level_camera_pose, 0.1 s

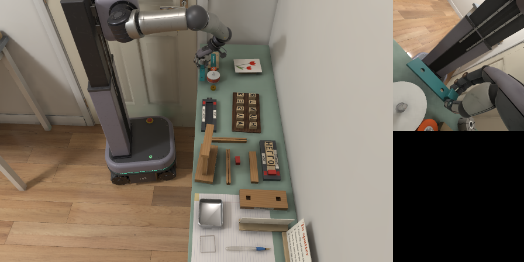R 27 1029 1222, -1 100 0, -100 -1 3, 16, tips 13 25 104, 19 53 106, 5 53 105, -8 34 50. Base. Camera 1075, 0 79 62, 100 0 0
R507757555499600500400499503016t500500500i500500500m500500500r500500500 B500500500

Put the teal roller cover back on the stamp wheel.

R514749558499600499400499504001t501511497i499495498m500495498r500500499
